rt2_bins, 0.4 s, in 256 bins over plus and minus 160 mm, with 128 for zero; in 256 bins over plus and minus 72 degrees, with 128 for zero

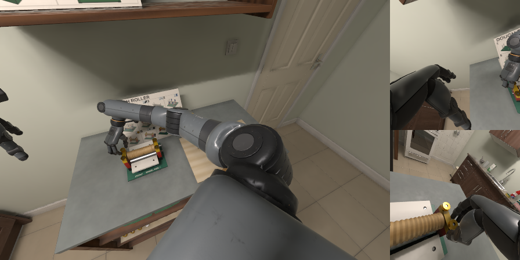R 649 -148 132, 0 1 -100, -21 98 1, 29, tips 17 24 124, 26 69 125, 6 70 125, -13 40 66. L 605 58 430, 0 0 -100, -100 0 0, 96, tips 17 13 122, 29 -106 123, 6 -107 125, -18 -107 121. Base. Head -53 47. Camera 99 -63 710, 41 -54 -73, -80 -61 0

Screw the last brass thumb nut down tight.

0 128 128 128 128 128 129 178 128 128 128 128 128 128 128 128 128 128 128 128 128 128 128 128 128 128 0 128 128 128 128 128 128 128 128 128 128 128 128 128 128 128 128 128
